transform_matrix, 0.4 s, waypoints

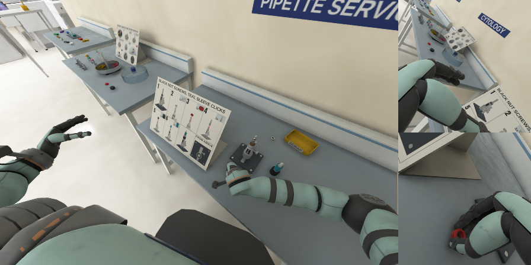R 382 1 12, 0 0 -100, 98 19 0, 12, tips 12 25 104, 18 49 106, 4 52 105. L 248 465 329, 86 -50 -9, -49 -87 9, 81, tips 13 10 103, 18 -89 104, 3 -89 105. Base. Camera 111 30 623, 59 24 -77, 34 -94 -3
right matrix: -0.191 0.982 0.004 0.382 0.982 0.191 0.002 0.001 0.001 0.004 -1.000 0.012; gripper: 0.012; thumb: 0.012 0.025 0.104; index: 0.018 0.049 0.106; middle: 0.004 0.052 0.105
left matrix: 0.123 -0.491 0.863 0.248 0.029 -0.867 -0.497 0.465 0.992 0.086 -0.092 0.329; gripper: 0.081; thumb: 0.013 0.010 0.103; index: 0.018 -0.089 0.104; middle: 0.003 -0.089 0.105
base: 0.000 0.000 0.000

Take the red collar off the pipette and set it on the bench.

right matrix: -0.192 0.981 0.001 0.382 0.981 0.192 0.005 0.001 0.004 0.002 -1.000 0.012; gripper: 0.019; thumb: 0.012 0.023 0.104; index: 0.018 0.053 0.105; middle: 0.003 0.055 0.105
left matrix: 0.123 -0.489 0.863 0.249 0.026 -0.868 -0.496 0.465 0.992 0.084 -0.094 0.329
